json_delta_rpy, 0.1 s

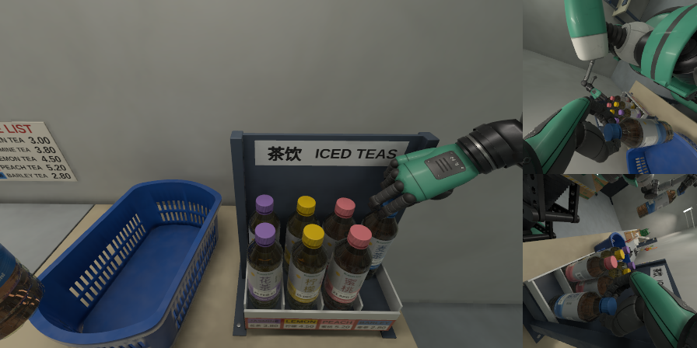R 457 -236 296, 40 13 -91, -28 96 1, 27, tips 14 26 124, 24 67 125, 6 68 126, -10 43 56, -22 42 51. L 245 244 563, 41 -6 -91, 13 99 0, 25, tips 16 -27 124, 24 -66 125, 7 -66 125, -10 -43 56, -22 -42 51. Base. Head 0 28. Camera 148 1 590, 82 0 -58, 0 -100 0

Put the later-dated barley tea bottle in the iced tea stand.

{"right": {"grip": 0.30, "thumb": {"thumb_x": 0.7, "thumb_y": -1.5, "thumb_z": 0.3}, "index": {"index_x": -0.1, "index_y": 1.7, "index_z": 0.1}, "middle": {"middle_x": 0.0, "middle_y": 1.7, "middle_z": 0.4}}, "left": {"grip": 0.10}}
